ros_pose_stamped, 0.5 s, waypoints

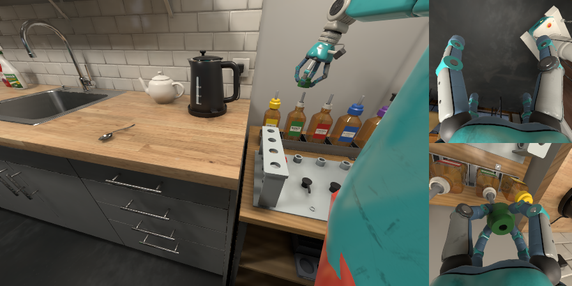R 306 -761 290, 20 11 -97, 98 -2 20, 38, tips 0 -25 123, 26 0 122, 0 26 122, -25 0 122. L 507 315 290, 0 0 -100, 0 -100 0, 126, tips 0 73 123, 73 0 123, 0 -73 123, -73 0 123. Base. Head -47 33. Camera 137 -65 414, 57 -61 -54, -73 -68 0
right_pose: {position: {x: 0.3057, y: -0.7606, z: 0.2905}, orientation: {x: 0.707, y: 0.698, z: 0.112, w: 0.032}}
right_gripper: {position: 0.0376}
right_thumb: {thumb_x: 0.0000, thumb_y: -0.0251, thumb_z: 0.1226}
right_index: {index_x: 0.0255, index_y: 0.0000, index_z: 0.1221}
right_middle: {middle_x: 0.0000, middle_y: 0.0259, middle_z: 0.1222}
right_ring: {ring_x: -0.0251, ring_y: 0.0000, ring_z: 0.1225}
left_pose: {position: {x: 0.5069, y: 0.3152, z: 0.2902}, orientation: {x: -1.000, y: 0.000, z: 0.000, w: 0.000}}
left_gripper: {position: 0.1261}
left_thumb: {thumb_x: 0.0000, thumb_y: 0.0727, thumb_z: 0.1231}
left_index: {index_x: 0.0728, index_y: 0.0000, index_z: 0.1231}
left_middle: {middle_x: 0.0000, middle_y: -0.0728, middle_z: 0.1231}
left_ring: {ring_x: -0.0728, ring_y: 0.0000, ring_z: 0.1231}
base: {forward: 0.0000, left: 0.0000, turn_left: 0.000}
head: {pan: -0.821, tilt: 0.575}

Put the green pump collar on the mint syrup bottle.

right_pose: {position: {x: 0.3143, y: -0.7786, z: 0.2880}, orientation: {x: 0.708, y: 0.697, z: 0.110, w: 0.036}}
right_gripper: {position: 0.0231}
right_thumb: {thumb_x: 0.0000, thumb_y: -0.0039, thumb_z: 0.1120}
right_index: {index_x: -0.0039, index_y: 0.0000, index_z: 0.1059}
right_middle: {middle_x: 0.0000, middle_y: -0.0039, middle_z: 0.1065}
right_ring: {ring_x: 0.0053, ring_y: 0.0000, ring_z: 0.1052}
left_pose: {position: {x: 0.5068, y: 0.3152, z: 0.2905}, orientation: {x: -1.000, y: 0.000, z: 0.000, w: 0.000}}
base: {forward: 0.0000, left: -0.0001, turn_left: 0.000}
